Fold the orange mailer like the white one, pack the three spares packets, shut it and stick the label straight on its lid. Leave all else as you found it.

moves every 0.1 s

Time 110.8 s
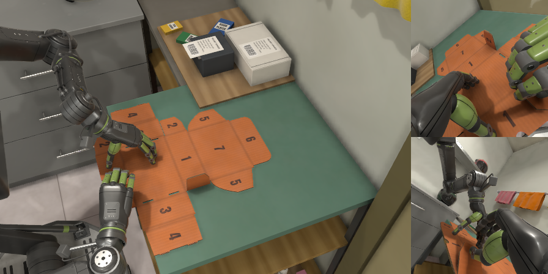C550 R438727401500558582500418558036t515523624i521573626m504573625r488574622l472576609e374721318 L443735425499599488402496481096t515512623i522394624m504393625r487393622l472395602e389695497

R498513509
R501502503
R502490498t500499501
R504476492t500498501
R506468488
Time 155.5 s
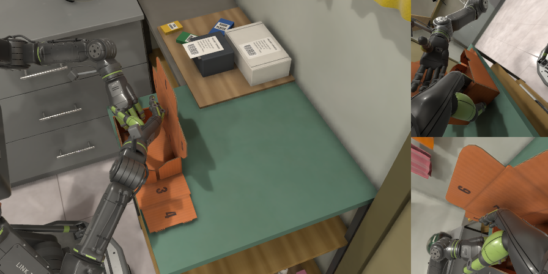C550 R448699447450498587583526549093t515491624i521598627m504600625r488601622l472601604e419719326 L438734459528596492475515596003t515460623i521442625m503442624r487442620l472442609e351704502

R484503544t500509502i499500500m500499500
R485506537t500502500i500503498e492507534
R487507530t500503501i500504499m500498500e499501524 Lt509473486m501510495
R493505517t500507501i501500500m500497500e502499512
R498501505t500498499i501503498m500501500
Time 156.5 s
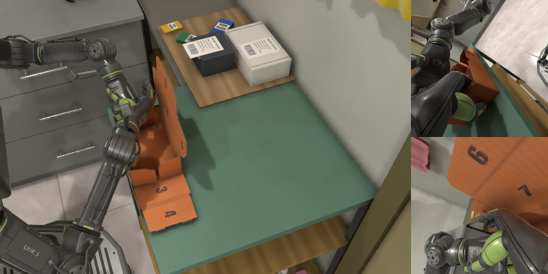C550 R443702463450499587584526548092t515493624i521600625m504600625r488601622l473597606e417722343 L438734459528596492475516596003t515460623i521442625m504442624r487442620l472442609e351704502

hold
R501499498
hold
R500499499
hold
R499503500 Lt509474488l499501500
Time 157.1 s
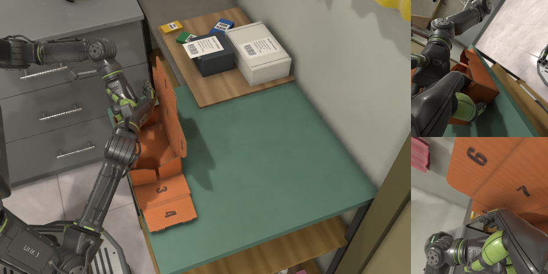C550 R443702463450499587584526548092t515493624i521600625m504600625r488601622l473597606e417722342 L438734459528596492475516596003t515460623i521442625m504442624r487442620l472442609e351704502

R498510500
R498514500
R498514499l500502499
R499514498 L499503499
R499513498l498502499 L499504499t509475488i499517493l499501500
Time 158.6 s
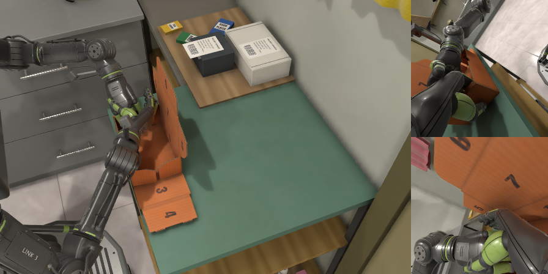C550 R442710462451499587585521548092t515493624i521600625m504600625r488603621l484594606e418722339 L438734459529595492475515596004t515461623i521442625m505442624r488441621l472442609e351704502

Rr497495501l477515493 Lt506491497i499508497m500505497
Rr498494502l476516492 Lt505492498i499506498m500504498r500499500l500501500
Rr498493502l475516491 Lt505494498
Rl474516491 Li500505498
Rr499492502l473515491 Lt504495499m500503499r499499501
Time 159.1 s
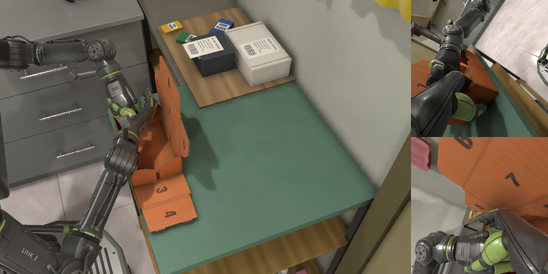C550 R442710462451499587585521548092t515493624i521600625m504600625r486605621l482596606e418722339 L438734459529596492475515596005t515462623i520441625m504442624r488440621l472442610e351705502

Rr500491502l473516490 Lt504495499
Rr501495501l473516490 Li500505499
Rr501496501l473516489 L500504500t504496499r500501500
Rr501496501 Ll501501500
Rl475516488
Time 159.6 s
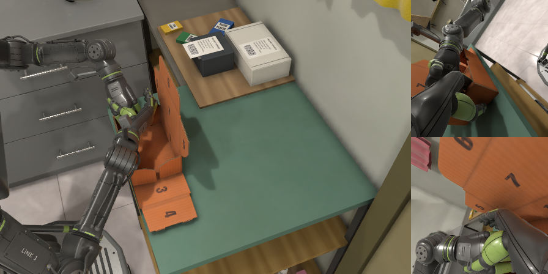C550 R442710462451499587585520548092t515493624i521600625m504600625r488604621l479597606e417722339 L438734459528596492475515596006t515462624i521441625m504442625r487440622l472442610e351705502

Lr500501500
R502515500t500508500i500492500m500492500r499492500l483499501 Lt504491498i499506498
R502503500t500513500i500488500m500488500r499487500l490489503 L500502500t505481492i499512495m500506497r500503499
R501490500t500512500i500489500m500488500r499487501l492487503 L500501500t506471486i499517493m500509496r501504499l500502499
R498478501t500511500i500488500m500488500r500487501l494485502 L500500500i500518492m501510495
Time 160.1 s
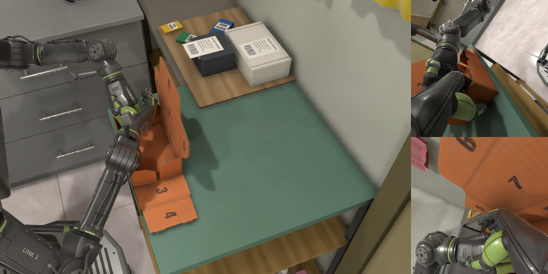C550 R443708463451501587585524548069t515505624i521589625m504589625r487592621l475588608e417722340 L438735459528596492475515596004t515460623i520442625m504442624r487442621l472442610e351705502

R500470496t500512500i500488500m500488500r500487500l498492501
R506474477t500501500i500497500m500496500r500493500l500499500 L500499499
R513483458t500510499i500497500m500498500r500494500l500499500 Lr500503499
R515489449500499499500t500503500i500496500m500495500r500495500l500496500
R516491447498496496500t500504500m500495500
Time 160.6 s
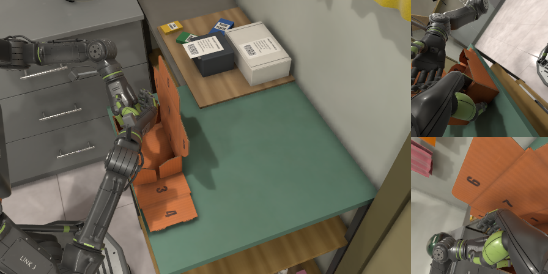C550 R447697448450500587584525548047t515517624i521578625m504579625r488578622l473580609e420719329 L438734459528596492475515596003t517461623i523442625m505442624r488443621l473442609e351705502

R517496444494491490500t500504500m500499500
R519501441491486485500t501517497i500492499m500497499
R520503440490484482500t500501500i500499500m500499500
R520503440489483481500e509466463
R518504442490483479500
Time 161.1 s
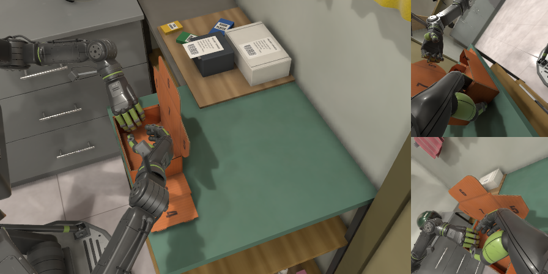C550 R457699415436529571576513564038t515522624i521574625m504575625r488576622l473578609e432698300 L438734459528596492475516596003t517461623i523442625m505442624r488443621l473443609e351704502

R517506446493484477500 L499500500i497518492l501501500
R515508455498488475500
R514509464504491473500
R512510471507493472500
R510510475509494472500 L499500500499500500500
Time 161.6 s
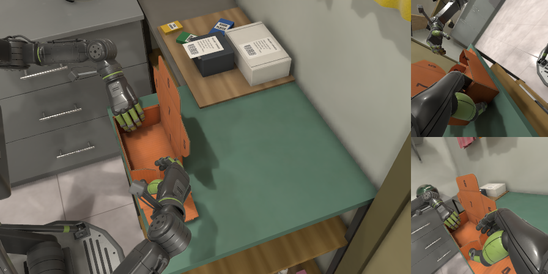C550 R466704391445560558561481577041t515519624i521575625m504575625r488576622l473578609e426692290 L438734459528596492475516596003t517461623i522442625m505442624r488443621l474442610e351704502

R510511476510495472500 L499500502497500499500
R510511476510495472500 L499499503494499498500
R510511476509495472500 L499499506491499496500
R510511477509494472500 L499500507488500495500m500510495
R510512477509494473500 L499500508487500495500
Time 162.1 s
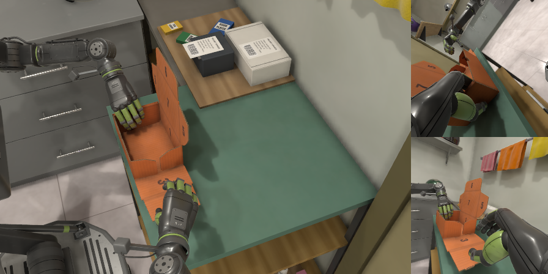C550 R472710378475571566533442575041t515519624i521575625m504575625r488576622l473578609e415700290 L438734460532592479476529593003t517460623i522442625m505442624r488443621l474443610e347705501

R509514477509495473500 L500500508487500495500
R509520479509495474500 L500500506489500495500
R507527483508496478500 L499501504492500497500
R504533492504497487500 L500500502496500498500
R500534500501499495500
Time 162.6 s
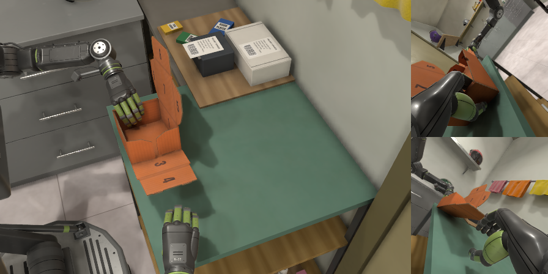C550 R477723368498566575500425566041t515519624i521575625m504575625r488576622l473578609e410709298 L439734462538585464479546586003t517460623i522442625m505443624r488443621l474443609e345708498

R499520502
R499506501
hold
hold
hold
Li498519491m500511494l499500500
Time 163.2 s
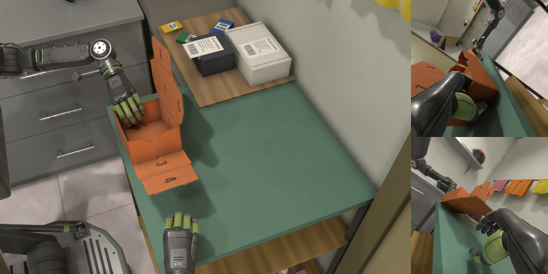C550 R477729369499566575499425566041t515519624i521575625m504575625r488576622l473578609e409710300 L439734462538585464479546586003t517460623i522442625m505443624r488443621l474443609e345708498

L498499500499500500500
L497499499
hold
Lt503472486l500502499
R500499501
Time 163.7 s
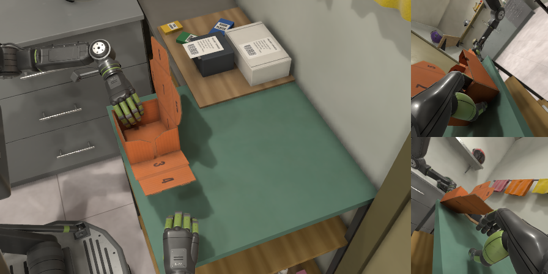C550 R477729369499566575499425566041t515519624i521575625m504575625r488576622l473578609e409710300 L438734462538585463479547586003t517461623i524442625m505443624r488443621l473443609e344708498

hold
R498499503e501499498 L500499500501500501500
R494501512501499500500e499502502 L500498499504500502500
R490502520502498500500e497506507 L500498498506500502500
R489502524503498500500e496508510 L500498498507500502500
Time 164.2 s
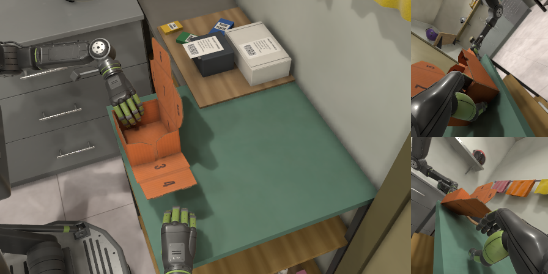C550 R475729374497565576498424565041t515519624i521575625m504575625r488576622l473578609e409712301 L438734462536587468478542588003t517461623i524442625m505443624r488443621l473444609e345707499

R490502521 L500498498507500502500
R495500511 Li496520491l501500500
R498500503
Ll500501500
Lt503473487i499519492l499500500
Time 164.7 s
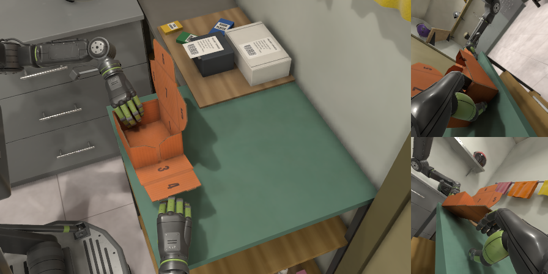C550 R472730380497564577497423564041t515519624i521575625m504575625r488576622l473578609e408713303 L438734461535590473477536591003t517461623i520442625m505443624r488444621l474444609e346706500

R499499500501500500500 L501499500501499503500t502482492i500513495m500507496r500501500
R497498500503499500500 L503498500504498511500t500496499i500503499m500502499r500501500l500499500
R495498501504499500500 L506496499507497518500t500501500i499499500m500498500r500498500l501498500
R494499501505499500500 L507495499508496521500t500503500i499496500m500496500r500496500l501496500
R494499502505499500500 L507496499508496518500t500507500i500493500m500493501r500496500l500491500
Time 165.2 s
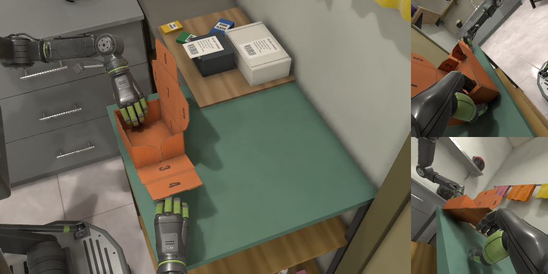C550 R471730380496560580497420560041t515519624i521575625m504575625r488576622l473578609e407715305 L440733461514598483467521592008t517464624i521440625m505441624r488442621l474442609e356703503

R496498504504499500500 L504497498506498511500t499522500i500481500m500485501r500482500l499481501
R497497506503499500500 L501498496504500504500t499522500m499482501r500483501
R497496507503499500500 L500498496503500501500t499515500l500487500
R497497506503499500500 L500497496503500501500t499505500r500492500l500493499
R498498503502499500500 L501498496503500501500
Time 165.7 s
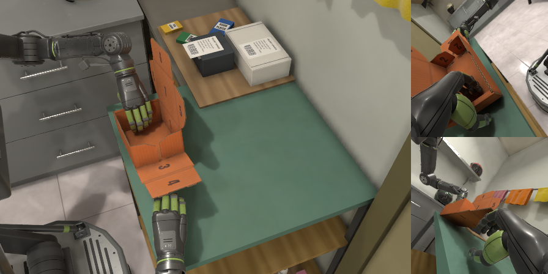C550 R469728384494554584496416554041t515519624i521575625m504575625r488576622l473578609e406716308 L441732460503600492463509593050t515486624i521421625m504421625r488423622l473420609e363701503

L501498497503500501500l499498500
L501498497503500501500
L500499496503500501500
L500500496504500502500
L501500496505500502500
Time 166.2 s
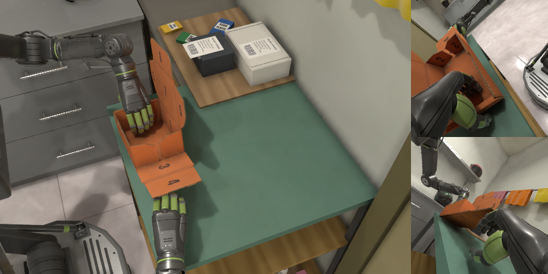C550 R469728384494554584495416554041t515519624i521575625m504575625r488576622l473578609e406716308 L441732459500600498463502593050t515486624i521421625m504421625r488420622l472418609e366701503

L502500496505500502500
L501502496505500502500
L500503497505500502500
L500506497505500502500t500499500
L500509498505500502500i501498500
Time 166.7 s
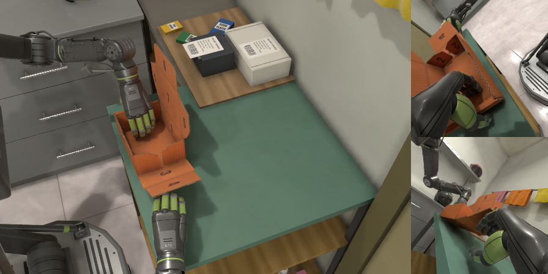C550 R469728384494554584495416554041t515519624i521575625m504575625r488576622l473578609e406716308 L442733457497600507463492593049t515486624i521423625m504421625r488420622l472418609e370701502

L499511499504500501500
Li501497501
Rm500501500 L498504501501500501500i500496501
Lm499499501
Rm500502501
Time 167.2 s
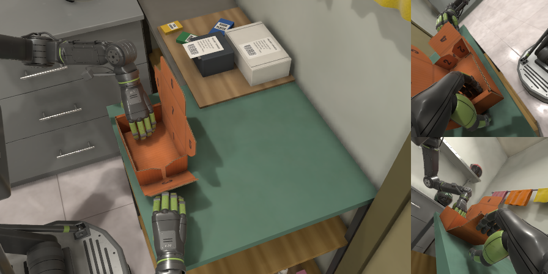C550 R469728384494554584496416554041t515519624i521575625m504575626r488576622l473578609e406716308 L442735457496599510463489592049t515485624i521423625m504421625r488420622l472418609e371701501

L498505501i501495501
L499507501i501495501m500499500
L498508501i501494501
L498509501
L498510501
Rm501500499 Li500492500
hold
Li500490501m500499501
Rm500501500
R501499503500499500500 Li500489501
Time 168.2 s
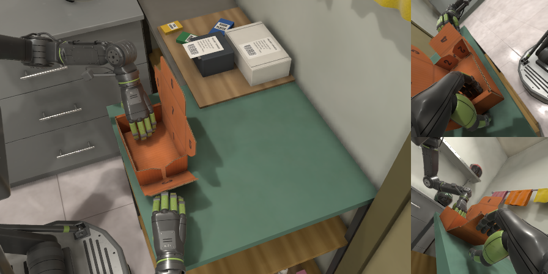C550 R469728384494554584495416554041t515519624i521575625m504575625r488576622l473578609e406716308 L442735456497600509463490592048t515485624i521424625m504421625r488420622l472418609e371701501

R504498510500496500500 L497510502i500488501m500498501
R506496517500494500500
R501493521499492500500 Li500487501
R495493523499492500500 Lm501499501
R492493524500492500500 Li500487501
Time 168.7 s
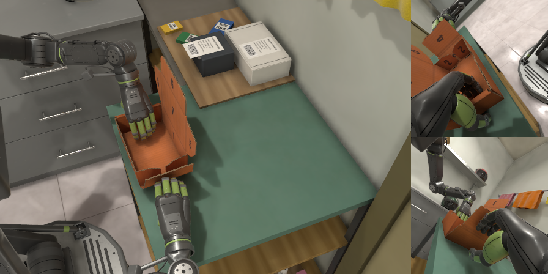C550 R468726393483554582489416553041t515519624i521575625m504575625r488576622l473578609e414717313 L442735457497600509463490592049t515485624i521423625m504420625r488420622l472418609e371701501

R492493525500491500500m499501501 L498511501i500486500
R493493525500491500500
R493493524500491500500 L498510501i499486500
R493491523500491500500 Li499485500
R494489522499492500500i501502500
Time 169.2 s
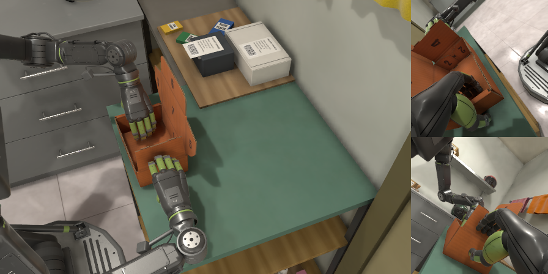C550 R464721406469554578480416550040t515519624i521573625m503575626r488576622l473578609e421717322 L442735457497600509463490593050t515485624i521420625m504420625r488420622l472418609e371701501

R493490522498496499500m501499499e509498508
R492493521495499498500
R493498517486500494500i500504501m500502501 Li499490501m500499501
R496501512478500490500m500503501
R498503509475501489500i499500500m500504502 Li499492501m500499501
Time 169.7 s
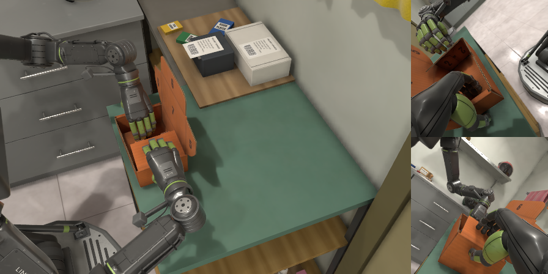C550 R461720414474574561470433568042t515519624i521577626m504574625r488576622l473578609e428714322 L442735457497600509463491593052t515485624i521417626m504420626r488420622l472418609e371701501

R497505508475501489500
R497506508475500489500 Li500493500
R497507508475500489500i500499500 Li500494500
R498508507475500489500
R499508505479500491500 Li500495500m500499500
